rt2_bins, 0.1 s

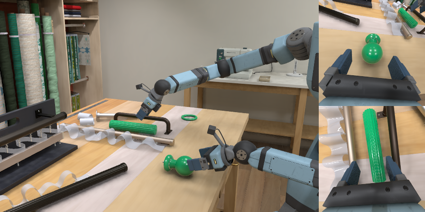R 670 -632 104, 43 -38 -82, -67 -74 0, 67. L 645 -134 78, 56 -75 -36, -80 -60 0, 94. Camera 1147 711 546, -37 -89 -27, -92 39 0

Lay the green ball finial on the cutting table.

0 125 132 139 128 128 128 72 124 133 136 128 128 128 0
